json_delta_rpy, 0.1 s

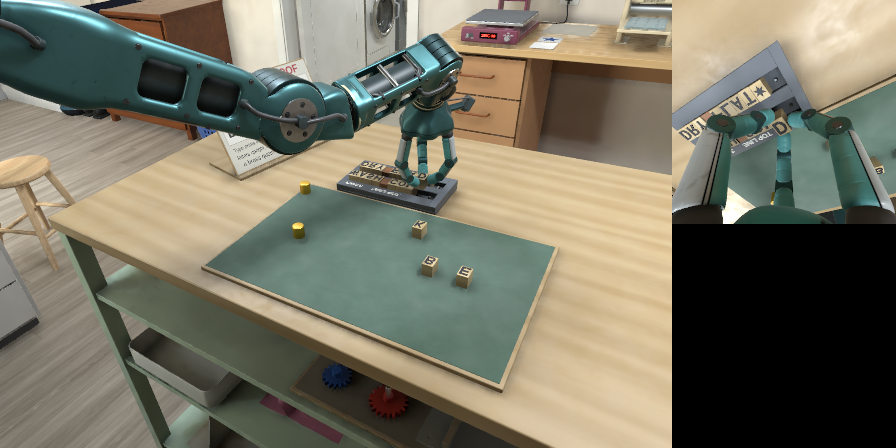R 664 -181 62, 3 0 -100, -87 -49 -3, 21, tips 0 -22 152, 13 7 150, -18 10 152. Base. Camera -90 -481 494, 69 46 -55, 52 -85 -6

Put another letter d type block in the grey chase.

{"arm": {"grip": 0.04}}
